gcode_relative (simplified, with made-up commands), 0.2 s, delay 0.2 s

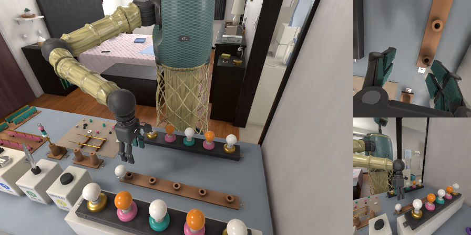R 764 -221 116, 0 0 -100, 94 -34 0, 72. Camera 1251 -50 656, -79 0 -61, 1 100 -1

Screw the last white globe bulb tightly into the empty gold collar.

G91 G1 X17.5 Y-15.8 Z-2.1 A0.1 B0.0 C13.3 S71.7
